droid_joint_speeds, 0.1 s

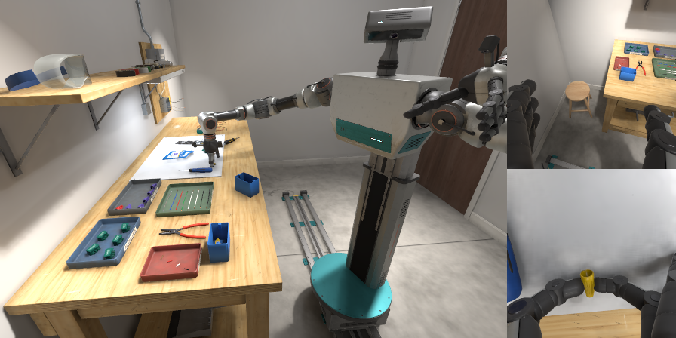R joints 52 59 -49 67 -111 90 -65, 576 -531 0, -1 -2 -100, -40 -92 3, 8, tips 0 -17 129, 23 97 134, 0 9 130, -23 96 135. L joints -12 78 76 142 -84 90 -59, 352 366 415, 86 -12 -50, -19 -98 -9, 126, tips 0 76 145, 23 -74 147, 0 -74 147, -23 -74 147. Torso joints 752. Base. Camera 907 616 543, -40 -80 -44, -89 46 -2

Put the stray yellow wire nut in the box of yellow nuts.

[0.06, 0.03, 0.01, 0.07, 0.02, 0.08, 0.03, 1.00, 0.000, 0.000, 0.000, 0.000, 0.000, 0.000, 0.000, 0.000, 0.000, 0.000, -0.020, 0.012, 0.01, -0.02, 0.01, 0.00, 0.01, 0.01, -0.01, 0.00, 0.000, 0.000, 0.000, 0.000, 0.000, 0.000, 0.000, 0.000, 0.000, 0.000, 0.000, 0.000, 0.000, 0.000, 0.000, 0.00]
